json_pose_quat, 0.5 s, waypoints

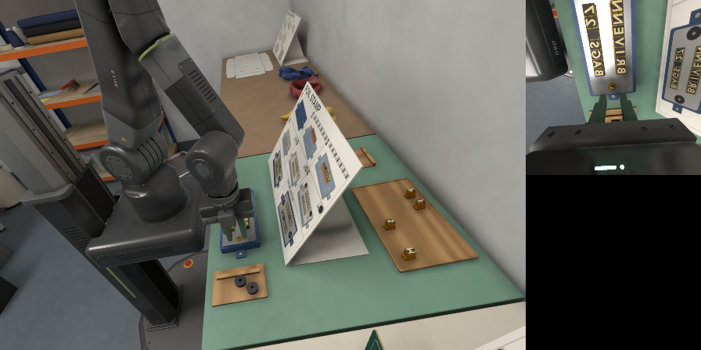R 279 -170 60, 0 0 -100, 100 -1 0, 24. Base. Camera 370 -568 541, -1 78 -62, 98 -10 -14
{"arm": {"position": [0.279, -0.170, 0.060], "rotation": [0.000, -0.711, -0.703, -0.001], "gripper": 0.024}, "base": [0.000, 0.000, 0.000]}

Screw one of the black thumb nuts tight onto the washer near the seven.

{"arm": {"position": [0.300, -0.280, 0.051], "rotation": [-0.002, -0.509, -0.861, 0.001], "gripper": 0.035}}
